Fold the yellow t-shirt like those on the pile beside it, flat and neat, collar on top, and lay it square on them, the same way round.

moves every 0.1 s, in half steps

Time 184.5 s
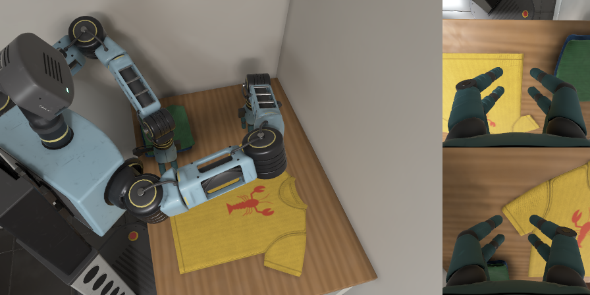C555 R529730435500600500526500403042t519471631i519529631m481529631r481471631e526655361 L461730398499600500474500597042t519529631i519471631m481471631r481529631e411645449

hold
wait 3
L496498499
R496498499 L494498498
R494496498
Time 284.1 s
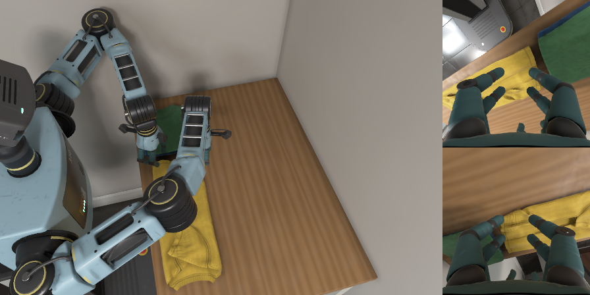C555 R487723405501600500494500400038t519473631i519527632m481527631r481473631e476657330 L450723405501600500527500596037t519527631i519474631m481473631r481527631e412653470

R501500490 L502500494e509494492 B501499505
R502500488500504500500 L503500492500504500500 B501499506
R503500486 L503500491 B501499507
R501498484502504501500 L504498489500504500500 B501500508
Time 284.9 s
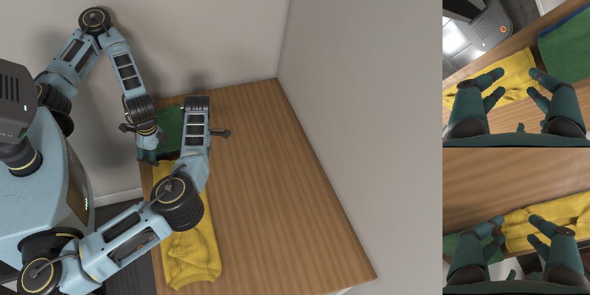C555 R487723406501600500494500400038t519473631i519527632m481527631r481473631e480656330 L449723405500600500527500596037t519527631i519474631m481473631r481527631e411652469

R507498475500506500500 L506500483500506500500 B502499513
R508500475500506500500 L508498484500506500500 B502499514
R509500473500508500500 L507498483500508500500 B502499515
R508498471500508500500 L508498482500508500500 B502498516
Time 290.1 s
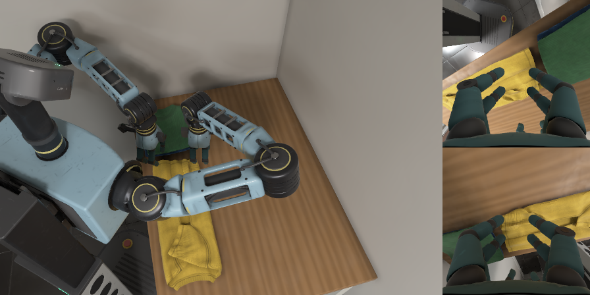C555 R486723406500600500495500400038t519473631i519527632m481527631r481473631e532652347 L449723405500600500525500597037t519527631i519474631m481473631r481527631e388651449

R505498481500506500500 L505498487500506500500 B501499510
R504500483500506500500 L504500488500506500500 B502499509
R503500486 L503500492 B501499507
R504500488500504500500 L502500493500504500500 B501499506
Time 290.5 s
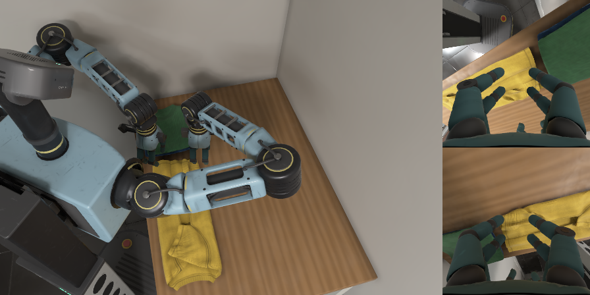C555 R487723406500600500495500400038t519473631i519527632m481527631r481473631e533653348 L449723405500600500526500597037t519527631i519474631m481473631r481527631e388651448

R502498489 L502498493 B501500506
R500498489 L499498492 B501500505
R500498494499502498500 L500500496500502500500 B500500504
R500498494
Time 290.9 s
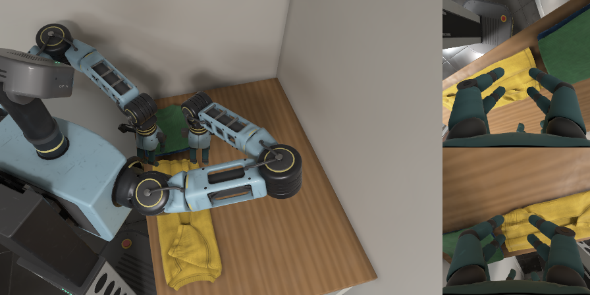C555 R487723406500600500495500400038t519473631i519527632m481527631r481473631e534654348 L449723405500600500526500597037t519527631i519474631m481473631r481527631e388651448

R500498496500502500500
R499500496
hold
L497498499
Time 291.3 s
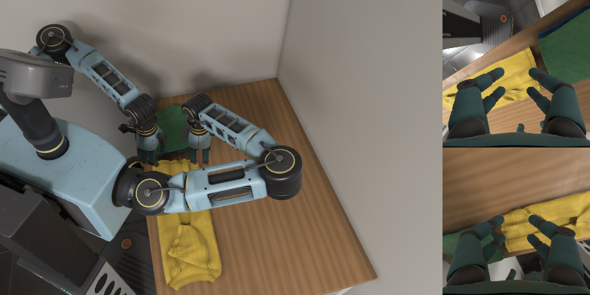C555 R487723406500600500494500400038t519473631i519527632m481527631r481473631e534654347 L449723405500600500526500596037t519527631i519474631m481473631r481527631e388651447

hold
R497498499
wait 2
E498507
E489528
E478554
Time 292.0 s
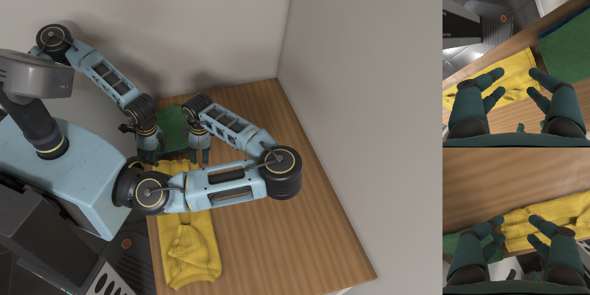C555 R487723406500600500494500400038t519473631i519527632m481527631r481473631e534654347 L449723405500600500526500596037t519527631i519474631m481473631r481527631e388651447

E471572
E473567
E483545
hold
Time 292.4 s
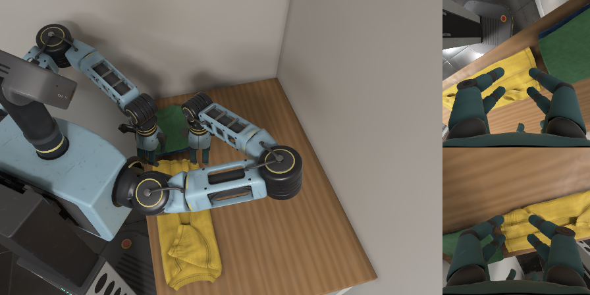C555 R487723406500600500494500400038t519473631i519527632m481527631r481473631e534654347 L449723405500600500526500596037t519527631i519474631m481473631r481527631e388651447

hold
hold
hold
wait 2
R494504501500498500500 L497504499500496500500
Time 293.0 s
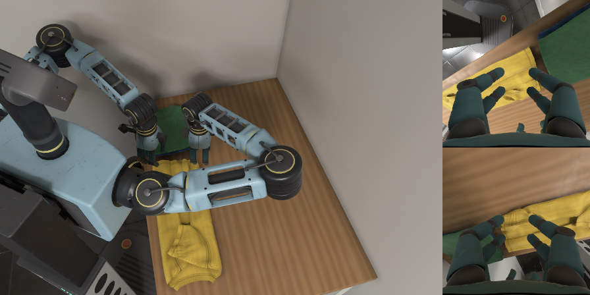C555 R487723406500600500494500400038t519473631i519527632m481527631r481473631e534654347 L449723405500600500526500596037t519527631i519474631m481473631r481527631e388651447

R488510504500494500500 L496510502499492498500
R485516506500492500500 L497516504499486498500
R483520507501490502500 L496520505501484497500
R481522508501488502500 L496522505501482497500
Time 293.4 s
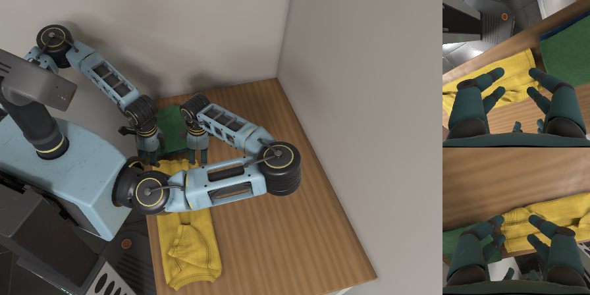C555 R485726407499600500499500400038t519473631i519527632m481527631r481473631e534654350 L449725405501600500519500598037t519527631i519474631m481473631r481527631e388652448

R480524508499488503500 L496524505501480497500
R479526511499486503500 L496526505501476497500
R477528512499486503500 L497528506501474497500
R477530512501484502500 L497530506501474497500
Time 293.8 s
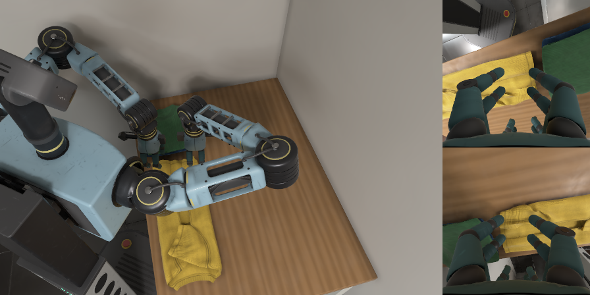C555 R482729408498600499505499400038t519473631i519527632m481527631r481473631e533655355 L449729406502600501508499600037t519527631i519474631m481473631r481527631e388653448

R478530509501482502500 L497530506498472496500
R480532508502482504500 L497532506500472496500
R480532508502482504500 L496534505500470496500
R482532509500482504500 L497534504500470496500
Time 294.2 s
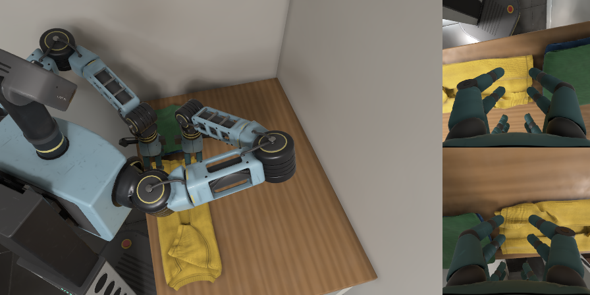C555 R479735410497600499516500401038t519473631i519527632m481527631r481473631e532656359 L449735407504600501490500600037t519527631i519474631m481473631r481527631e387656449

R485532506499482503500 L496534502501470497500
R488532504499484503500 L497532504501472497500
R492532502501486502500 L496532502499478498500
R494532501 L496530502499486498500
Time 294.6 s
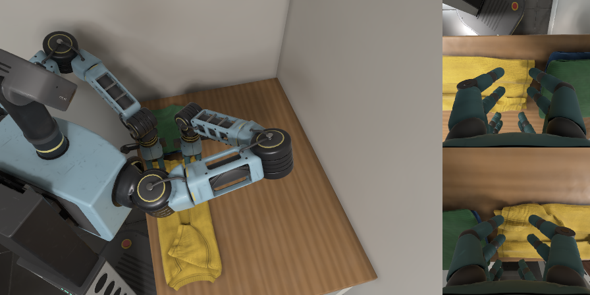C555 R477740411495600498524499403038t519473631i519527632m481527631r481473631e531658363 L449740408505600502477500597037t519527631i519474631m481473631r481527631e388658449

R494530501e498504513 L498530501
R493530499 L498530501
R494528501 L498528501
R496526500 L497526499
